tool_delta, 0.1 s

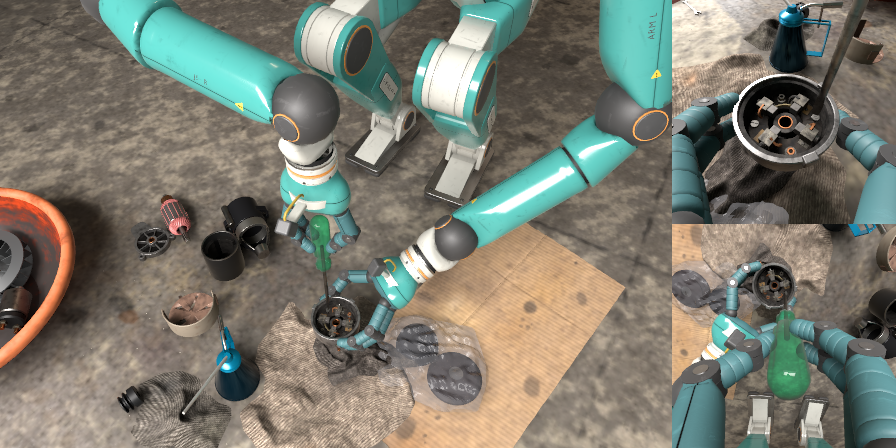R -41 573 431, 1 100 2, -92 1 39, 13, tips 0 -15 145, 12 13 145, -12 18 146. L -25 764 412, -80 49 -34, -38 2 92, 72, tips 0 46 145, 12 -43 146, -12 -43 146. Camera 846, -3 78 63, 100 4 0

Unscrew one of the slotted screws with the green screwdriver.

R501498499498498457487t500528485i500481491m500473488 L501499501494500503485t500466492i500529495m500528495
